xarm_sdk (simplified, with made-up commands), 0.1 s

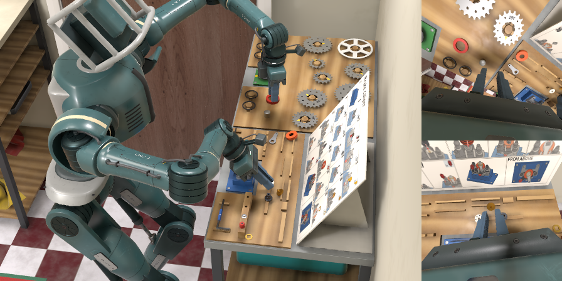R 487 -66 50, 64 -3 -77, 12 -98 13, 16. L 467 242 112, -1 -1 -100, 33 -94 0, 24. Base. Camera 630 -1411 1428, -16 73 -67, 98 17 -5
right.set_servo_cartesian([486.9, -65.8, 50.3, 170.2, -38.6, 13.0])
right.set_gripper_position(123)
left.set_servo_cartesian([466.5, 241.7, 112.1, 179.8, 0.6, 19.3])
left.set_gripper_position(185)
base.move(0.0, 0.0, 0.0)

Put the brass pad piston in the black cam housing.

right.set_servo_cartesian([493.7, -65.9, 42.1, 170.6, -39.6, 12.8])
left.set_servo_cartesian([466.5, 241.8, 111.8, 179.8, 0.6, 19.3])
